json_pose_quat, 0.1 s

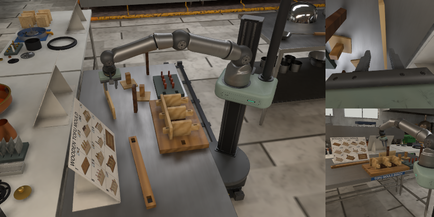R 440 -605 168, -22 -22 -95, 72 -70 -1, 44. Base. Camera 1421 211 969, -71 -36 -61, -45 90 -1
{"arm": {"position": [0.440, -0.605, 0.168], "rotation": [0.060, 0.909, 0.384, -0.147], "gripper": 0.044}, "base": [0.000, 0.000, 0.000]}

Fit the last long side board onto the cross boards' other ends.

{"arm": {"position": [0.443, -0.619, 0.131], "rotation": [0.067, 0.905, 0.390, -0.158]}}
